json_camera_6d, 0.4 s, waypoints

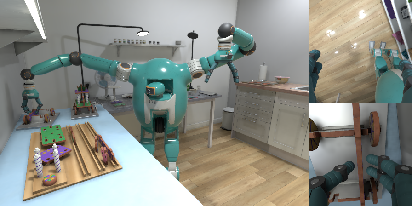R -775 55 1159, -3 97 26, -96 4 -27, 19, tips 0 -19 146, 12 18 147, -12 17 147. L 341 -118 923, 0 97 25, -100 -1 3, 126, tips 0 75 145, 12 -74 147, -12 -74 147. Base. Camera 414, 0 -97 -25
{"right": {"position": [-0.775, 0.055, 1.159], "rotation": [0.267, 0.254, -0.929, -0.963, 0.042, -0.266], "gripper": 0.019, "thumb": [0.000, -0.019, 0.146], "index": [0.012, 0.018, 0.147], "middle": [-0.012, 0.017, 0.147]}, "left": {"position": [0.341, -0.118, 0.923], "rotation": [-0.031, 0.247, -0.969, -1.000, -0.008, 0.030], "gripper": 0.126, "thumb": [0.000, 0.075, 0.145], "index": [0.012, -0.074, 0.147], "middle": [-0.012, -0.074, 0.147]}, "base": [0.000, 0.000, 0.000]}

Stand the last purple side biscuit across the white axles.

{"right": {"position": [-0.752, 0.022, 1.134], "rotation": [0.394, 0.230, -0.890, -0.919, 0.077, -0.387], "gripper": 0.019, "thumb": [0.000, -0.019, 0.146], "index": [0.012, 0.018, 0.147], "middle": [-0.012, 0.018, 0.147]}, "left": {"position": [0.341, -0.118, 0.923], "rotation": [-0.031, 0.247, -0.969, -1.000, -0.008, 0.030], "gripper": 0.126, "thumb": [0.000, 0.075, 0.145], "index": [0.012, -0.074, 0.147], "middle": [-0.012, -0.074, 0.147]}, "base": [0.000, 0.000, 0.000]}
